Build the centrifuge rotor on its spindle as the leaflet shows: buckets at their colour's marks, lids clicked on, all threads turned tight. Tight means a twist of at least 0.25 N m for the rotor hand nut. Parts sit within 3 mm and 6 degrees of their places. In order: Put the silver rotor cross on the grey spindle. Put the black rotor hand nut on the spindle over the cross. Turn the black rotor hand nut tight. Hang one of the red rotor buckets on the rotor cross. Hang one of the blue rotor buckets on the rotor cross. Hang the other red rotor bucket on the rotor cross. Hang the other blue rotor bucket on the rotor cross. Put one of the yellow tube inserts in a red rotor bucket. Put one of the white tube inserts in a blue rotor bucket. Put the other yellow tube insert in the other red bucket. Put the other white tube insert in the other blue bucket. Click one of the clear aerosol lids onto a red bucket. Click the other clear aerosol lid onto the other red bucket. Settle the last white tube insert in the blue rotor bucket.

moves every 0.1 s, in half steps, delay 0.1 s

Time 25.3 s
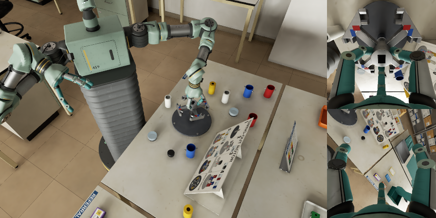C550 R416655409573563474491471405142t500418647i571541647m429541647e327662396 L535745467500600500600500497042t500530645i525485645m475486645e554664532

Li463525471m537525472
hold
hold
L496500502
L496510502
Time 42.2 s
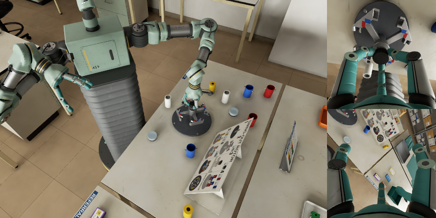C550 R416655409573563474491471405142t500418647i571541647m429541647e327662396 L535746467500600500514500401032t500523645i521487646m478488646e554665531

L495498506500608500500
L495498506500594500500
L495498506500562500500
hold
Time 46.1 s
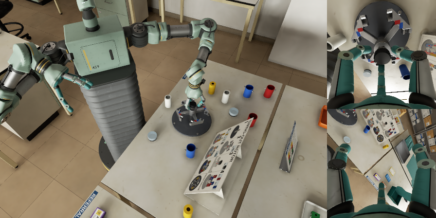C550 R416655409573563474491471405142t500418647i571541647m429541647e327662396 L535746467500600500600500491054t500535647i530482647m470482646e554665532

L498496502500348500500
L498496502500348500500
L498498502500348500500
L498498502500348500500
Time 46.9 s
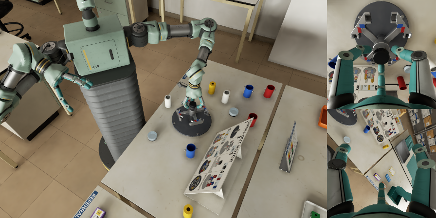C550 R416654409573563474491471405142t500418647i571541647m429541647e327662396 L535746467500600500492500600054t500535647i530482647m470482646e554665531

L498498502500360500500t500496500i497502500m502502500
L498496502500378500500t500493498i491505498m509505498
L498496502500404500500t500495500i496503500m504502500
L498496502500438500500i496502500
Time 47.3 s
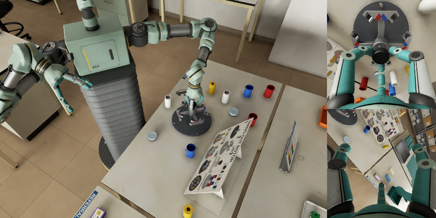C550 R416655409573563474491471405142t500418647i571541647m429541647e327662396 L535746467500600500425500566041t500528646i524486646m475486646e554665531

L498498502500482500500t500497501i502499501m502502501
L498498502500528500500t500497500m503502500
L498498502500570500500t500496498i494503498m504503498
L498498502500602500500t500491496i486508495m511506495
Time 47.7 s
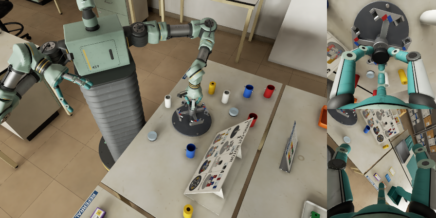C550 R416655409573563474491471405142t500418647i571541647m429541647e327662396 L535746467499600500420500560038t500525647i525486647m477487647e554665531

L498498502500626500500t500486494i481511491m517508492
L498496502500642500500t500487495i483511492
L498496502500648500500m517507493
L496496502500652500500
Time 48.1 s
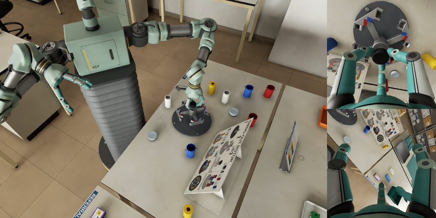C550 R416655409573563474491471405142t500418647i571541647m429541647e327662396 L535746467500600500479500598034t500523646i523486646m477488646e554665531

L496496502500652500500i483512492m519507492
L496496502500652500500t500485493i480513490m521509490
L494496501500652500500t500484492i478514488m524510488
L494496501500654500500t500483492i477515488m525510488
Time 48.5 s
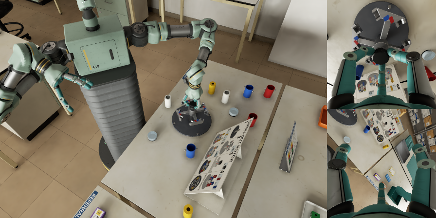C550 R416655409573563474491471405142t500418647i571541647m429541647e327662396 L535746467500600501560500580034t500523646i522486646m477488646e554665531

L494496501500654500500
Re500502498 L494496503500654500500e501496494
L494496503500652500500
L493496505500652500500
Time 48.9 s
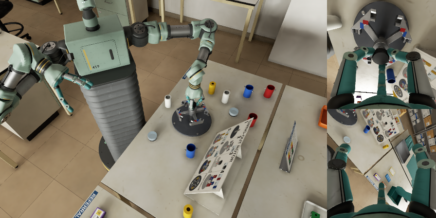C550 R416655409573563474491471405142t500418647i571541647m429541647e327662396 L535746467501600500600499505034t500523646i522487646m477488646e554665531

L493496505500652500500
L493496505500652500500
L493496505500652500500
L495496506500654500500
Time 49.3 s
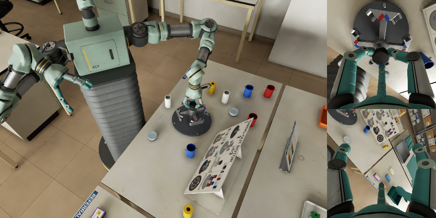C550 R416655409573563474491471405142t500418647i571541647m429541647e327662396 L535746467500600499569499428034t500524646i522488646m477489646e554665531

L495496508502654500500i478514488m525508488
L497496508502650500500t500489496i486508494m515505494
L497496506500640500500t500498499i497501499m503501499
L499496506500616500500t500501500i500499500m498500500
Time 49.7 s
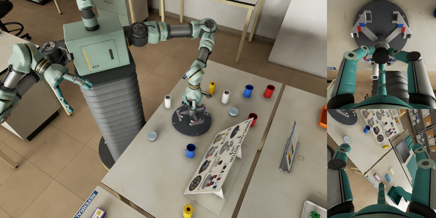C550 R416655409573563474491471405142t500418647i571541647m429541647e327662396 L535746467500600500490500401034t500525646i524489646m478489646e554665531

L499498506500574500500t500502500i501498500m498499500
Lt500502500i502498500m497498500
L498498502t500505499i505497499m495496500
L498498502500504500500t500507500i506496500m494495501
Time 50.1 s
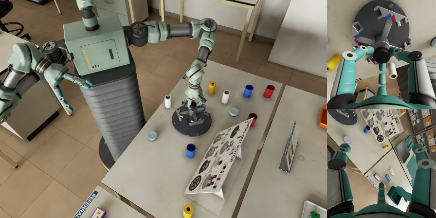C550 R416654409573563474491471405142t500418647i571541647m429541647e327662396 L535746467500600500450500413043t500529646i526486646m474487646e554665532

Lt500507500i504497500
Lt500503500
L498496502500498500500m499498500
L498496500500468500500
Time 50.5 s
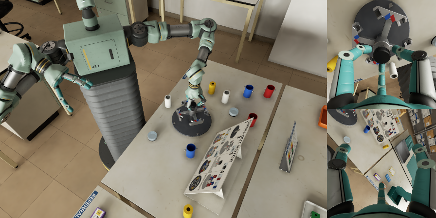C550 R416655409573563474491471405142t500418647i571541647m429541647e327662396 L535746467500600500449500414053t500535646i530483646m470484647e554665532

L498496500500430500500
L498496500500392500500
L498498502500368500500
L498498502500356498500
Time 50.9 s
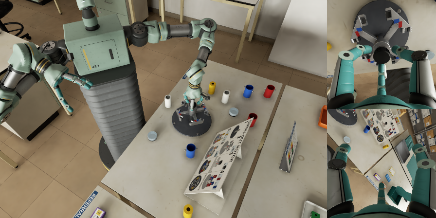C550 R416655409573563474491471405142t500418647i571541647m429541647e327662396 L535746467500600500488500401054t500535646i530483646m470482647e554665532

L498498502500350498500
L498496502500348500500
L498496502500348500500
L498496502500348500500
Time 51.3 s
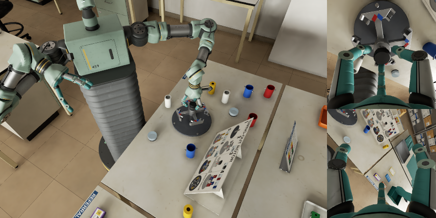C550 R416655409573563474491471405142t500418647i571541647m429541647e327662396 L535746467500600500566500425054t500535646i530483646m470482647e554666532

L498498502500348500500
L496498500500348500500
L496498500500348500500
L498496502500348500500
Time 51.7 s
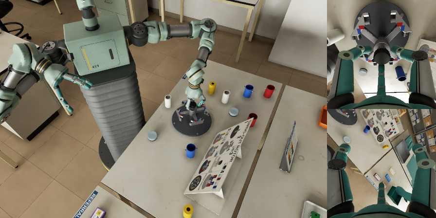C550 R416655409573563474491471405142t500418647i571541647m429541647e327662396 L535746467500600500600500502054t500535646i530483646m470482647e554666532

L498496502500348500500
L498496502500348500500
L498498502500348500500
L498498502500348500500
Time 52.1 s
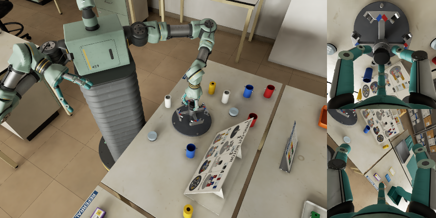C550 R416655409573563474491471405142t500418647i571541647m429541647e327662396 L535746467500600500563500577054t500535646i530483646m470482647e554666532

L498498502500348500500
L498496502500348500500
L498496502500348500500t500498500i498501500m502501500e503496490
L498498502500356500500t500490500i491505500m509506500
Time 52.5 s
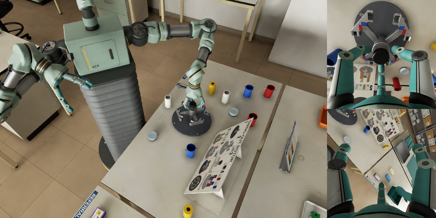C550 R416655409573563474491471405142t500418647i571541647m429541647e327662396 L535746467500600500482500598053t500535646i530483646m470482647e554666532

L498496500500366500500t500489500i491505500m510506500
L498498502500390500500t500496499i494503498m506504498
L498498502500418500500t500491496i486507494m513507494
L498498502500462500500t500488495i482509492m516510492
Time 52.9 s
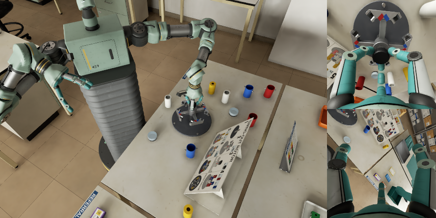C550 R416655409573563474491471405142t500418647i571541647m429541647e327662396 L535746467500600500421500562037t500526646i524487646m478486646e554665531

L498496502500504500500i482509492m516510492
L498496504500550500500t500487495i480510491m518511491
L498496504500586500500
L498496504500616500500t500486495i480512490m520511490
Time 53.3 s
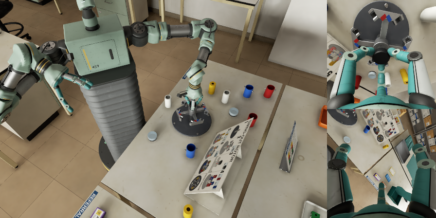C550 R416655409573563474491471405142t500418647i571541647m429541647e327662396 L535746467499600500424499565034t500525645i522487646m478487645e554665531

L498496504500636500500t500485493i478513488m522513488
L498496502500646500500
L498496502500650500500
L498496502498652500500i478514488
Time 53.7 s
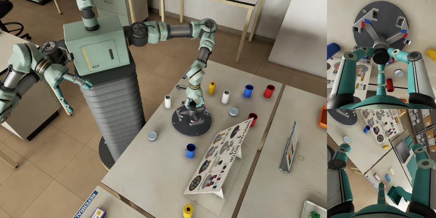C550 R416655409573563474491471405142t500418647i571541647m429541647e327662396 L535746467500600501500499600034t500524645i522487646m478487645e554666531

L496496502498652500500
L496496504500652500500
L496496504500652500500
L496496504500654500500i479514488m523511488
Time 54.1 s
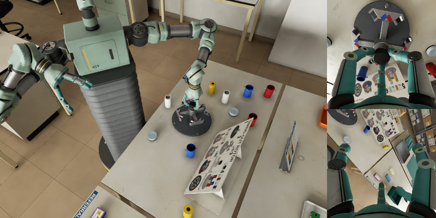C550 R416655409573563474491471405142t500418647i571541647m429541647e327662396 L535746467500600500568500573034t500524645i521487646m478488646e554666531

L496496504500654500500
L496496504500654500500
L496496504500652500500
L496496504500652500500
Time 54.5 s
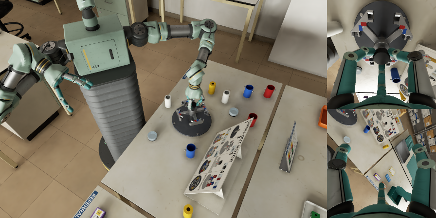C550 R416655409573563474491471405142t500418647i571541647m429541647e327662396 L535747467500600500600500494034t500525645i521488645m478488645e554666531

L496496504500652500500
L498496504500652500500
L498496504500652500500e503496494
L498496504500652500500
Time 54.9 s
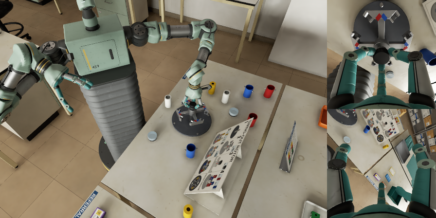C550 R416655409573563474491471405142t500418647i571541647m429541647e327662396 L535747467500600500552500414034t500525645i521489645m478488645e554666532

L498496504500652500500t500486495i482510491m520508491
L498496504500646500500t500494498i492504497m508504497
L498496504500634500500t500501500i500499500m499500500
L498496504500596500500t500502500i501499500m498499500
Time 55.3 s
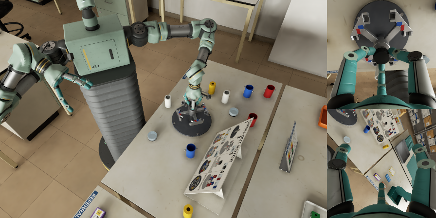C550 R416655409573563474491471405142t500418647i571541647m429541647e327662396 L535747467500600500480500402035t500526646i522488646m478488646e554666532

L498496502500554500500t500502500i502499500m497498500
L498496502500522500500t500503500i503499500m497497500
Lt500506500i507497500m494496500
Li506496500
